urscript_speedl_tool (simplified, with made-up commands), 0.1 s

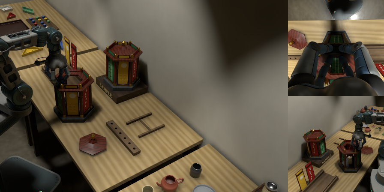R -379 1014 1444, 2 100 1, 17 -1 98, 31, tips 0 -25 158, 25 0 158, 0 25 158, -25 0 158. Base. Camera 1269, 5 60 80, 100 -8 0

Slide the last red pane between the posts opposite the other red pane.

speedl(in_tool([0.011, 0.059, -0.114, 0.04, 0.03, 0.00]), a=5)
rq_move(204)
set_thumb([0.000, 0.000, 0.000])
set_index([0.000, 0.000, 0.000])
set_middle([0.000, 0.000, 0.000])
set_ring([0.000, 0.000, 0.000])
set_base([0.000, 0.000, 0.00])
